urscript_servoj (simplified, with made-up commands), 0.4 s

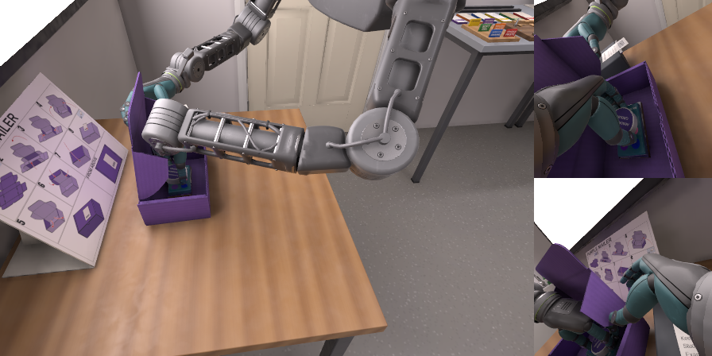R joints 16 26 -44 97 31 -12 68, 544 34 857, 15 92 -36, 98 -10 15, 61, tips 16 8 124, 21 84 126, 4 84 126, -12 85 122. L joints 33 38 -47 91 77 -64 -52, 504 135 769, 1 0 -100, -15 99 -1, 47, tips 16 -10 124, 21 -70 125, 4 -74 125, -13 -67 121. Torso joints 327. Base. Camera 501 725 1275, -26 -67 -69, -94 34 2
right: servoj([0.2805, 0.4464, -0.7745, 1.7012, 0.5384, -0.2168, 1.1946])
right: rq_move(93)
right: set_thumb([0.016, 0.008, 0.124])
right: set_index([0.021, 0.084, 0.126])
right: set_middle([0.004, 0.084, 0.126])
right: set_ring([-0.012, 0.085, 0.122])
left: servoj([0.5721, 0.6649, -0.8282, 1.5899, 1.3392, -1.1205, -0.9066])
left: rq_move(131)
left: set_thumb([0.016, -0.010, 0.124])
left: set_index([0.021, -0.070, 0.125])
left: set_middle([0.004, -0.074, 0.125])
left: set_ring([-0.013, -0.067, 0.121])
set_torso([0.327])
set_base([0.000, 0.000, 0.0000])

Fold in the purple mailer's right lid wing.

right: servoj([0.3087, 0.3106, -0.6857, 1.7323, 0.4306, -0.5494, 1.2448])
right: rq_move(90)
right: set_thumb([0.016, 0.007, 0.124])
right: set_ring([-0.012, 0.084, 0.122])
left: servoj([0.5617, 0.6643, -0.8310, 1.5818, 1.3400, -1.1114, -0.9188])
left: rq_move(170)
left: set_thumb([0.014, -0.039, 0.119])
left: set_index([0.020, -0.055, 0.121])
left: set_middle([0.005, -0.065, 0.123])
left: set_ring([-0.012, -0.064, 0.121])
